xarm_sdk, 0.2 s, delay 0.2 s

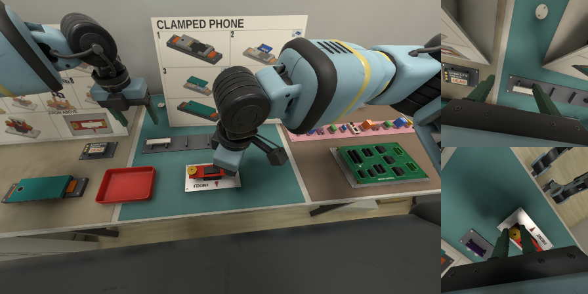R 385 -53 55, 0 -1 -100, -88 47 0, 22. L 552 199 76, -1 0 -100, -1 -100 0, 80. Base. Camera 211 -7 407, 56 -6 -83, -10 -99 0
right.set_servo_cartesian([385.1, -53.5, 54.7, -179.9, -0.4, -118.3])
right.set_gripper_position(173)
left.set_servo_cartesian([551.6, 198.8, 75.8, 179.9, 0.3, -0.4])
left.set_gripper_position(621)
base.move(0.0, 0.0, 0.0)

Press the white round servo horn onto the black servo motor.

right.set_servo_cartesian([385.7, -53.5, 54.7, -179.5, -0.6, -168.5])
right.set_gripper_position(0)
left.set_servo_cartesian([551.9, 198.8, 76.5, 179.9, 0.3, -0.4])
base.move(-0.1, 0.0, 0.0)
